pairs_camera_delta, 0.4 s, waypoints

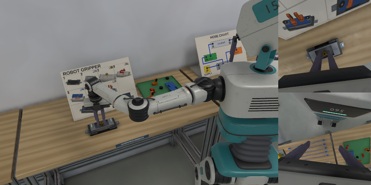R 557 -174 1123, 5 81 59, -100 3 5, 128. L -213 168 1198, 6 81 58, 99 -13 8, 22. Base. Camera 868, -5 -81 -59

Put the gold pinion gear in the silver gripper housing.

R: position x=+0 y=+0 z=+0 | L: position x=+1 y=+8 z=+6 rotation rx=+0.1 ry=+0.0 rz=+0.0 grip=-9 | base forward=+0 left=+0 turn_left=+0.0
